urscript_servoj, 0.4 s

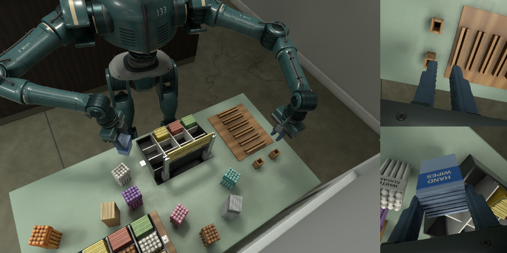R joints 76 55 -93 122 -106 69 7, 387 -160 150, 11 21 -97, -88 47 0, 52. L joints 90 50 -93 65 91 -87 -63, 559 400 222, 0 0 -100, -98 -21 0, 18. Torso joints 489. Base. Camera 865 -137 957, -49 26 -83, 32 94 10
servoj([1.3302, 0.9649, -1.6198, 2.1371, -1.8452, 1.1999, 0.1218]) # right
rq_move(135) # right
servoj([1.5747, 0.8780, -1.6285, 1.1297, 1.5966, -1.5215, -1.1063]) # left
rq_move(214) # left
set_torso([0.489])
set_base([0.000, 0.000, 0.0000])

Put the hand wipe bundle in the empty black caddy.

servoj([1.3193, 0.8555, -1.5910, 2.2009, -1.9643, 1.2998, 0.6145]) # right
rq_move(146) # right
